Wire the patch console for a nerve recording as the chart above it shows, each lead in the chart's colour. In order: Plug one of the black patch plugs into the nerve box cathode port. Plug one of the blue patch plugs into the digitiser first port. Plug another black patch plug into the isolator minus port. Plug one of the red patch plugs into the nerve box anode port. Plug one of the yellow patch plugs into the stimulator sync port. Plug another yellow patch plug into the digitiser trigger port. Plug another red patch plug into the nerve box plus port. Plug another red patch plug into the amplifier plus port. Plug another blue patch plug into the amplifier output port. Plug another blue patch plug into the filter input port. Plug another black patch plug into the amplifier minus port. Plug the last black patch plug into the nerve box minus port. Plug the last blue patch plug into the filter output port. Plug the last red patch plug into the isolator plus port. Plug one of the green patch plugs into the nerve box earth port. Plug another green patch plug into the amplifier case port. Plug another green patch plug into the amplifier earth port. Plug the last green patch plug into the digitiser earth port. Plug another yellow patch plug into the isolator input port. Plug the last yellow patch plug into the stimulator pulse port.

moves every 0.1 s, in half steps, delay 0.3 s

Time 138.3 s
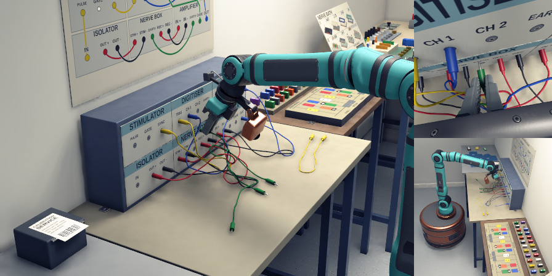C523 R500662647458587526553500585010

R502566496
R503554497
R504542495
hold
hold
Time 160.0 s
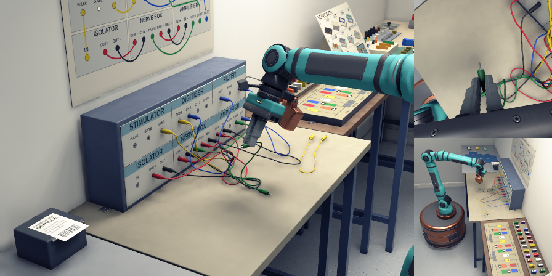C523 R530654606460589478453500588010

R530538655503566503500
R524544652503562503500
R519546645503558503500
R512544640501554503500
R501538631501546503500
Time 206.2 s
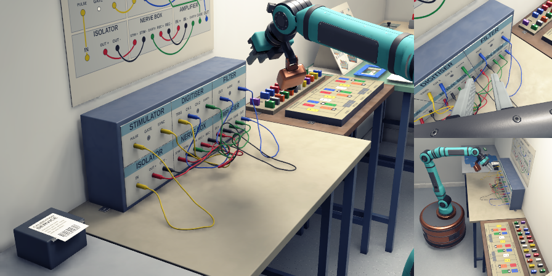C523 R536610651464567566588500547027

hold
hold
hold
hold
hold
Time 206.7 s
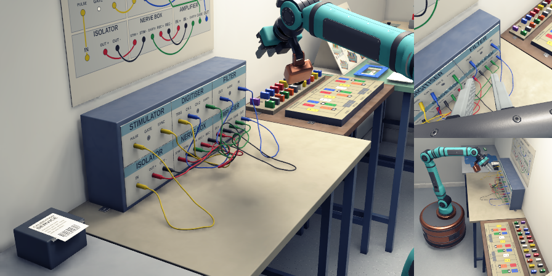C523 R543607656468564569591500542027

hold
hold
hold
hold
hold
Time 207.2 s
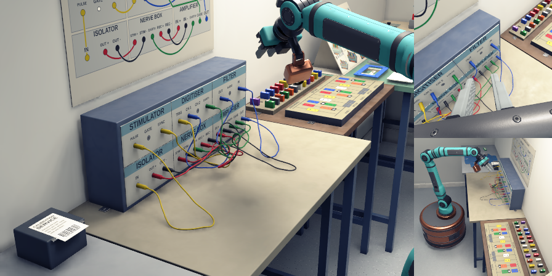C523 R543607656468564569591500542027

hold
hold
hold
hold
hold
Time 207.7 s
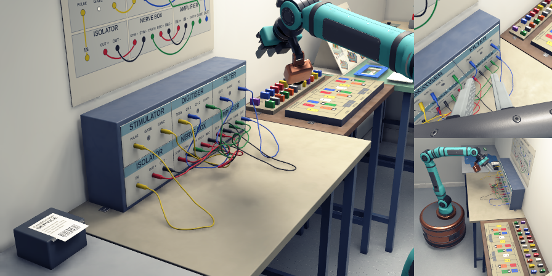C523 R543607656468564569591500542027

done
